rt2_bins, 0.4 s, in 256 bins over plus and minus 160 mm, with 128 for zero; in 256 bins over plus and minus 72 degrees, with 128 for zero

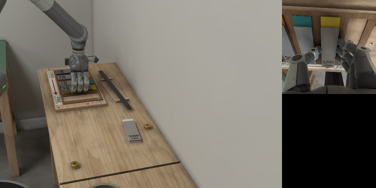R 438 331 48, -6 0 -100, 39 -92 -3, 44, tips 0 -35 175, 30 32 178, 0 32 178, -30 33 178. Base. Camera 870 -1308 911, -6 88 -47, 100 9 4

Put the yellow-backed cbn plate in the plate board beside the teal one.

0 127 129 126 127 126 127 206 128 128 128 128 128 128 128 128 128 128 128 128 128 128 128
